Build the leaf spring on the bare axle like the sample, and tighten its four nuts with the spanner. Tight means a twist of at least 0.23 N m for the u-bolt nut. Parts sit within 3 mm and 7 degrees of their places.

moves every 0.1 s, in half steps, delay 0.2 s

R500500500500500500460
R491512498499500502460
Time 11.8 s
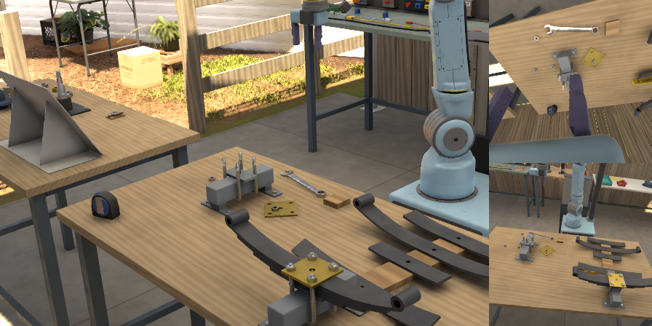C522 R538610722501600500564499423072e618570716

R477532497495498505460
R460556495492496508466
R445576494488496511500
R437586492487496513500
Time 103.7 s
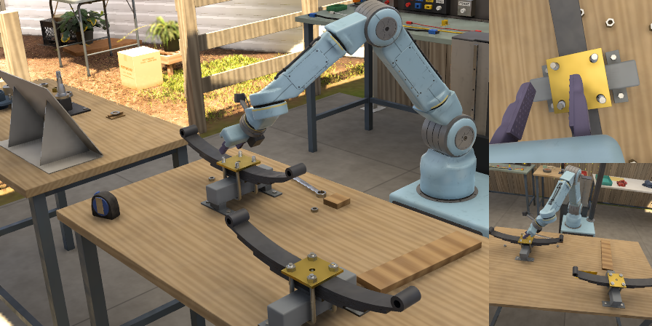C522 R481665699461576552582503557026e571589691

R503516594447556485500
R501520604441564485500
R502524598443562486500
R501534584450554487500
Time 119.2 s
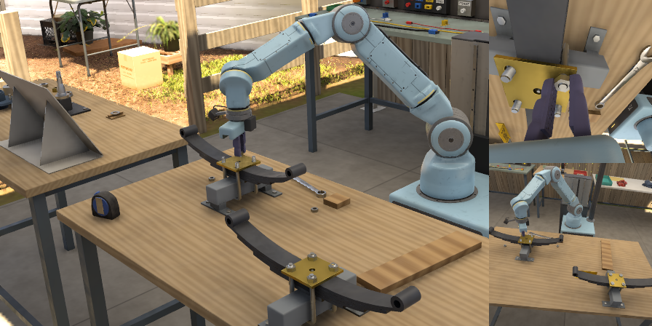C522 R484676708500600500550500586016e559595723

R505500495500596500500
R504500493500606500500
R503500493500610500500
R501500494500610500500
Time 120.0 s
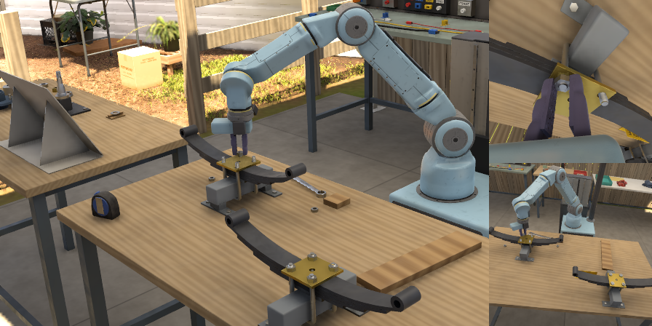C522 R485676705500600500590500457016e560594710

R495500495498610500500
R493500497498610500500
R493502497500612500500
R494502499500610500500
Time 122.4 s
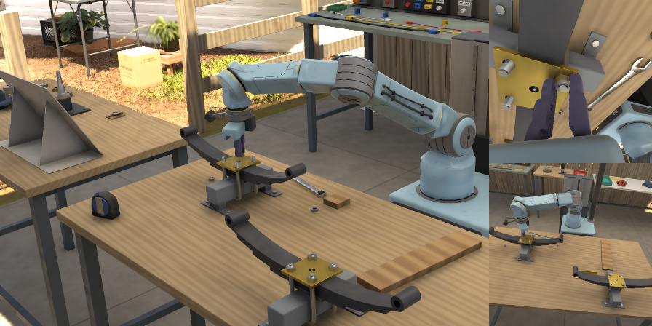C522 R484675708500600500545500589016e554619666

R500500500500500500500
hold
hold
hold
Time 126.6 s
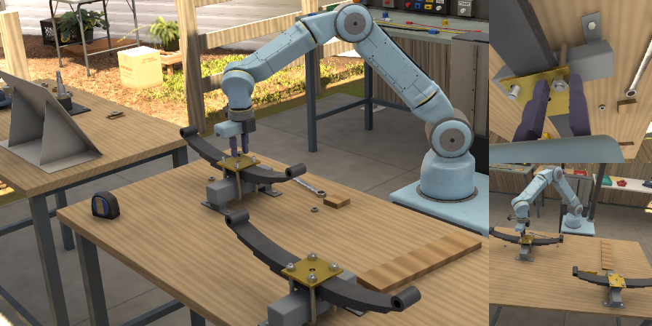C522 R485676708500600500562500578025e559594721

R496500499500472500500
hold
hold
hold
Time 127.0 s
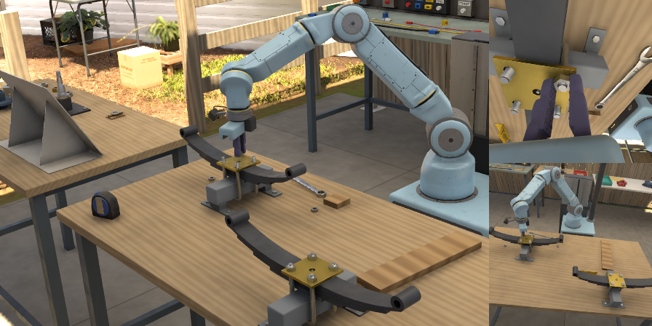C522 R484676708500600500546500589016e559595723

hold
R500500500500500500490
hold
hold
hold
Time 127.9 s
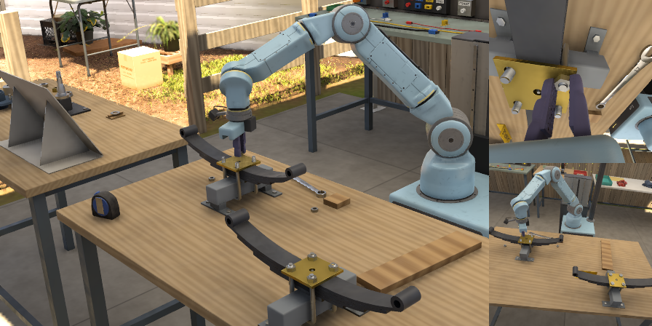C522 R484676708500600500556500583016e559595722

R505500495500604500500
R503502493498608500500
R503502493498612500500
R500502492500610500500
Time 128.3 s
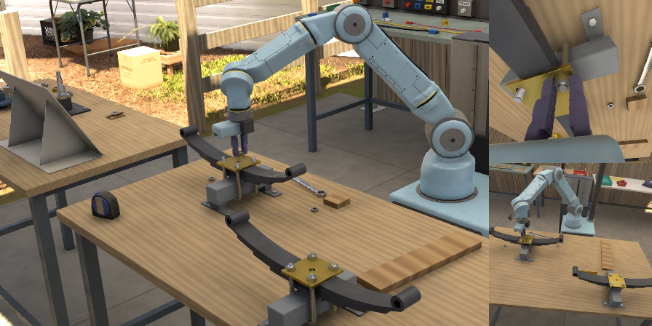C522 R485676707500600500597500524016e560594716

R498502492500608500500
R496502493500610500500
R497502495500612500500
R495502495498610500500e499506461
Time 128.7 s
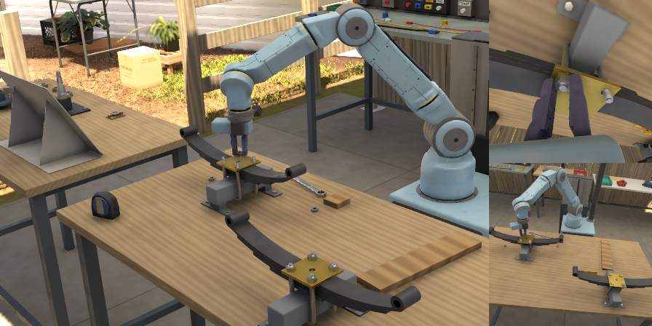C522 R485676705500600500589500454016e560594709

R495502495498610500500
R493502497500610500500
R494502499500610498500
R494502499500608498500
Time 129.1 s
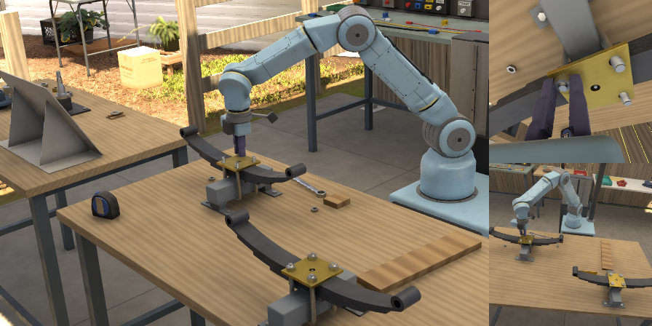C522 R483676704500600500525500403016e560595701

R494502501498610500500
R495502503498610500500
R495502503498610500500
R497502505498608499500
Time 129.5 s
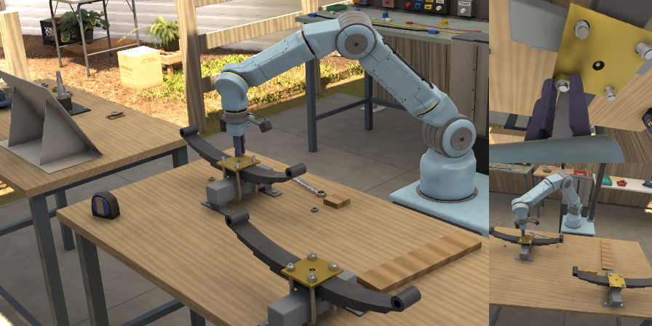C522 R482676705500600500445500416016e558598694

R497502507498610499500
R499502506498610500500
R501502506500612500500
R503502505500612500500
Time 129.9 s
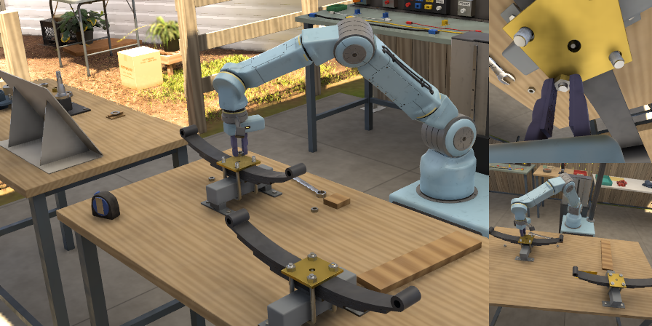C522 R481676706500600500400500493016e557602688

R503504505498610500500
R505504505498608500500e494528458
R507504504500610500500
R509504502500610500500
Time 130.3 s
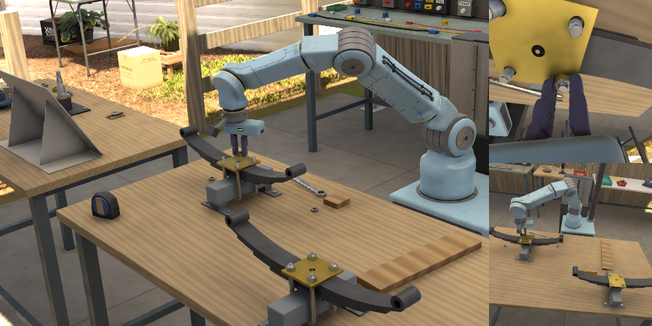C522 R481676708500600500428500569016e556607679

R509504502500610500500
R508504500500610500500
R508504498500602500500
R508504498500584500500
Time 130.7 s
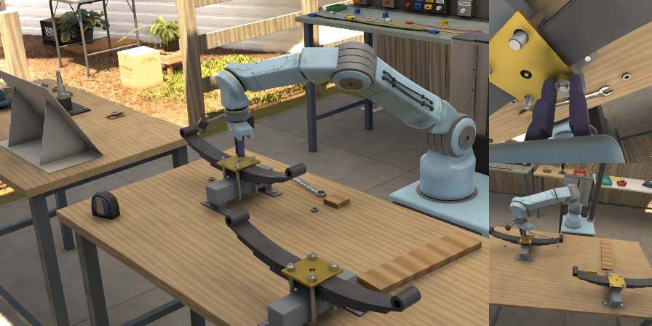C522 R483676708500600500502500600016e555614671

R505504497500558500500
R503504497500528500500
hold
hold
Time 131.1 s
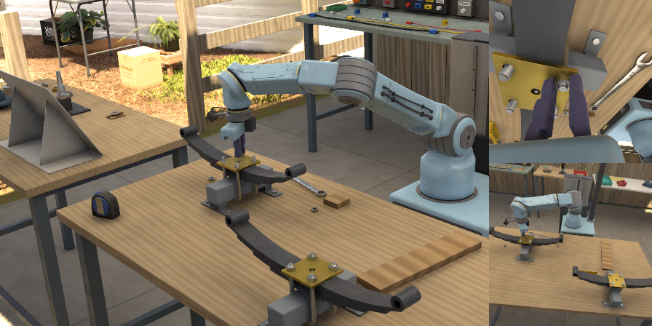C522 R484676708500600500545500589016e554619666

R500500500500500500500
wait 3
R500500500500498500510
R500500500500500500509
R500500500500500500500
hold
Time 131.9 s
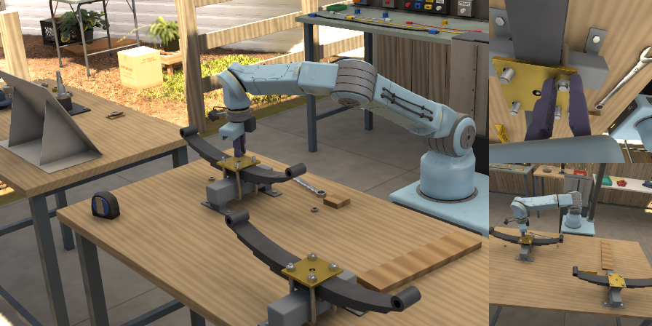C522 R484676708500600500546500589016e554619666

hold
hold
hold
hold
R500500500500492500500
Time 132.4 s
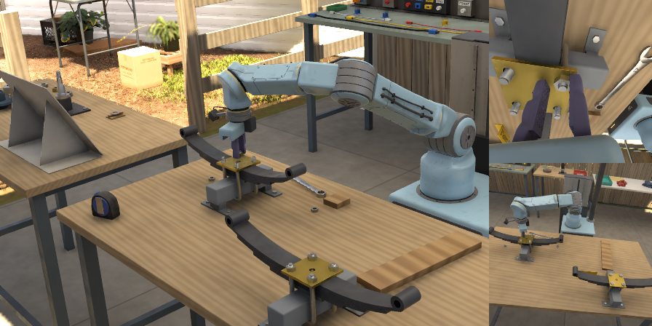C522 R484676708500600500546500589025e554619666

R501502504500470500500
R497504507500442500500
R493502506500416500500
R490500500500400500500
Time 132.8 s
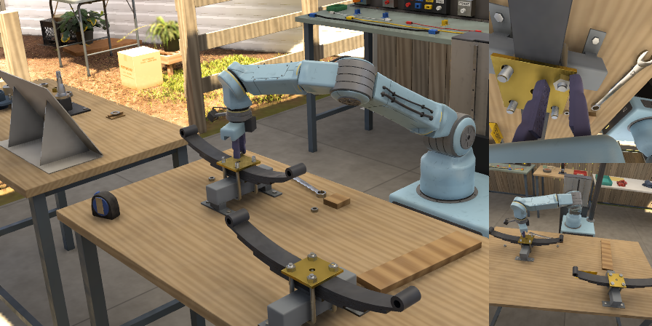C522 R484676709500600500531500595025e554616669

R489498498500392500500
R489498496500390500500
R490498494500392500500
R492500492500392500500
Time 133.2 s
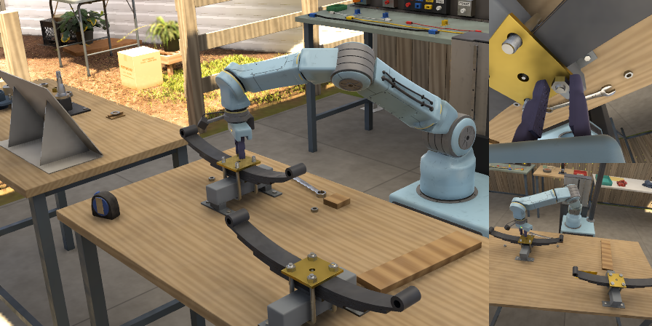C522 R481676709500600500448500585025e555608678

R494500491500390500500
R496500491500390500500
R499498488500390500500
R501500487502390500500
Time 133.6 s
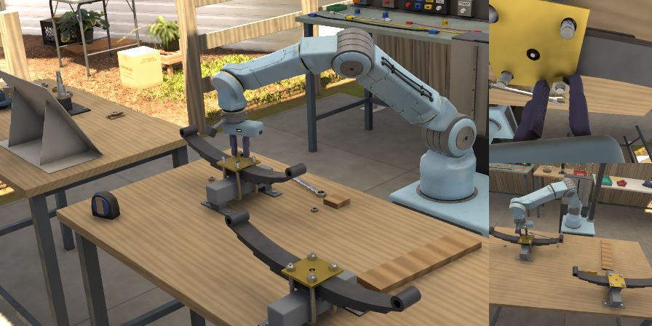C522 R480676707500600500405500530025e556603686

R504500489502390500500
R504500491500392500500
R506498492500392500500
R509498494500392500500
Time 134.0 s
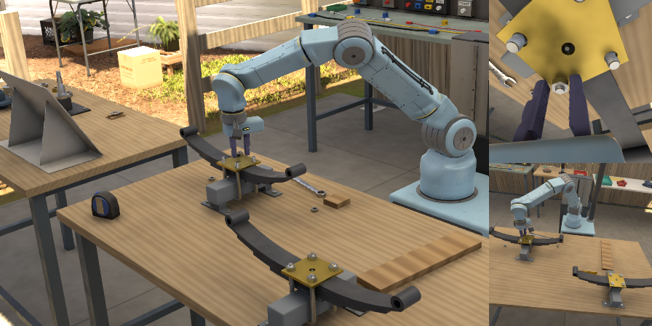C522 R481676704500600500420500441025e557599693

R509500496502392500500
R512500497502390500500
R512500499500388500500
R511500502500390500500
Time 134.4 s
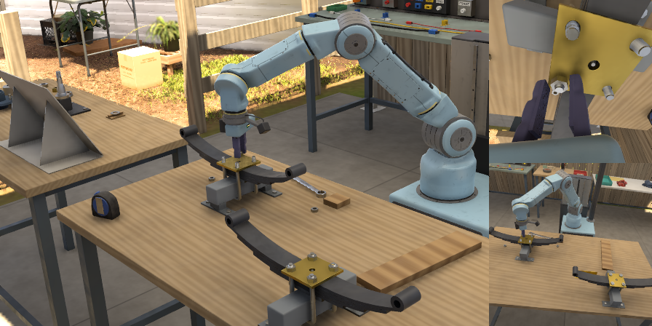C522 R483676703500600500489500401025e559596700

R509500504500392500500
R509500504500390500500
R508500508500392500500
R506500509500392500500
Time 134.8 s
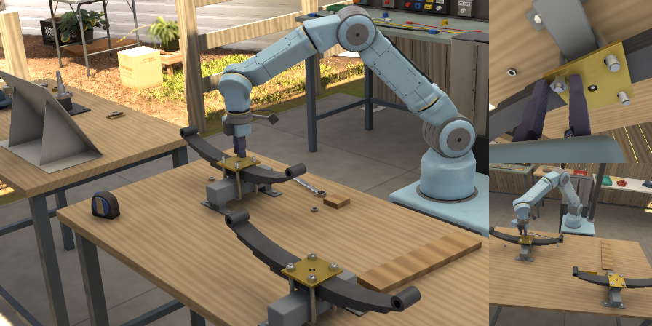C522 R485676704500600500566500425025e560594707

R505500511500392500500
R503500512500388502500
R501500512500390502500
R498500511500392500500
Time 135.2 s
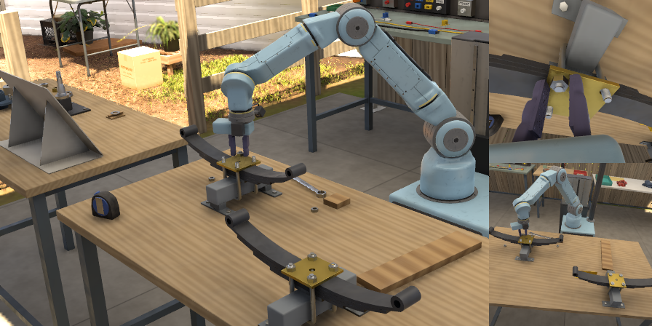C522 R486676706500600500599499488025e561593715

R494500510500394500500
R492500508500398500500
R493500504500414500500
R492500500500434500486
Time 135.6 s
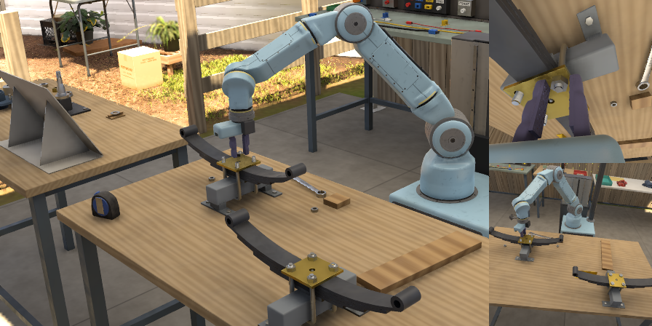C522 R485676708500600500571500570025e560594721

R495500497500464500500
hold
R500500500
hold
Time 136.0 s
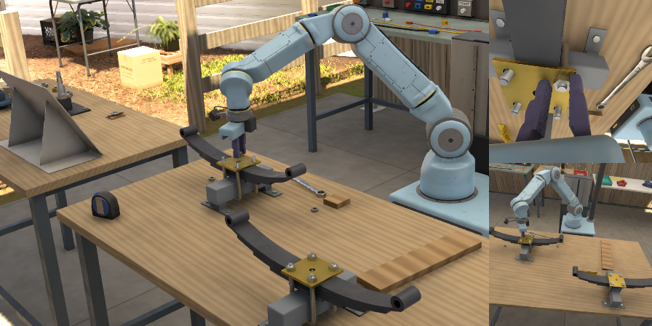C522 R484676708500600500546500589017e558595724

hold
R500500500500500500490
hold
R500500500500506500500
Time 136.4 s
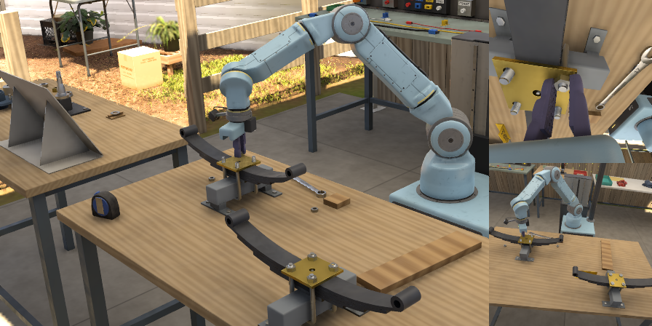C522 R484676708500600500546500589016e558596724

R502500500500528500500
R503500497500554500500
R503500497500580500500
R505500495500600500500
